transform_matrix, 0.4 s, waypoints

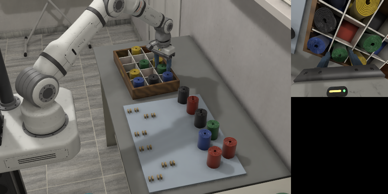R 612 369 853, 0 0 -100, -55 83 0, 61. Base. Camera 178 -1071 1804, 19 78 -60, 97 -24 -1
matrix: -0.835 -0.551 0.002 0.612 -0.551 0.835 -0.002 0.369 0.000 -0.002 -1.000 0.853; gripper: 0.061
base: 0.000 0.000 0.000

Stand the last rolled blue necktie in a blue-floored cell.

matrix: -0.832 -0.554 0.001 0.613 -0.554 0.832 -0.002 0.361 0.000 -0.002 -1.000 0.886
